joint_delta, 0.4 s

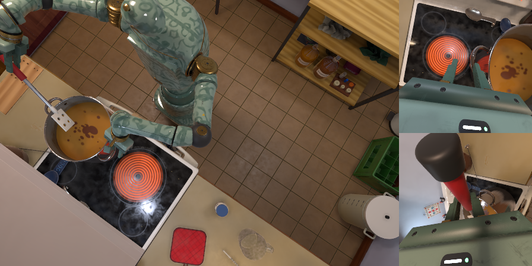R joints 116 59 -64 101 119 -117 -29, 522 -336 453, 71 3 -70, -67 -27 -69, 25. L joints 116 36 -92 103 -133 98 36, 559 141 299, 57 -3 -82, -4 -100 1, 36. Torso joints 368. Base. Camera 422 476 1338, -13 -9 -99, -59 81 1

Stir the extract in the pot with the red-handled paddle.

R431394540481400542265475 L499500500501499499501500 T501 B500500500
